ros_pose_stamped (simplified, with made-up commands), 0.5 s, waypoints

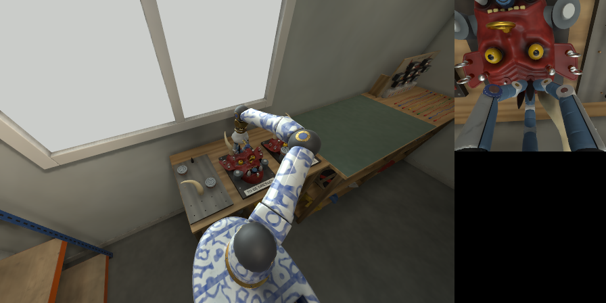R 521 -255 970, 0 0 -100, 62 78 0, 11, tips 0 -14 146, 12 7 146, -12 6 146. Base. Camera 10 112 1612, 60 -34 -72, -49 -87 0
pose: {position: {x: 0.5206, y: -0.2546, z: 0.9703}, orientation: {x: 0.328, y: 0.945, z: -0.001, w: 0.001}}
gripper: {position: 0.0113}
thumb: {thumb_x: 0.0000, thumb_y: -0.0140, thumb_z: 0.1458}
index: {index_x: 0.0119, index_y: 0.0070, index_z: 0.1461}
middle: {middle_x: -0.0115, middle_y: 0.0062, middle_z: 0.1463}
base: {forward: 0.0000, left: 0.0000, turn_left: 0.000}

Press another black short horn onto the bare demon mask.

pose: {position: {x: 0.5218, y: -0.2537, z: 0.9644}, orientation: {x: 0.328, y: 0.945, z: -0.002, w: 0.001}}
gripper: {position: 0.0000}
thumb: {thumb_x: 0.0000, thumb_y: -0.0030, thumb_z: 0.1400}
index: {index_x: -0.0033, index_y: -0.0016, index_z: 0.1368}
middle: {middle_x: 0.0039, middle_y: -0.0022, middle_z: 0.1369}
base: {forward: 0.0002, left: -0.0002, turn_left: 0.000}
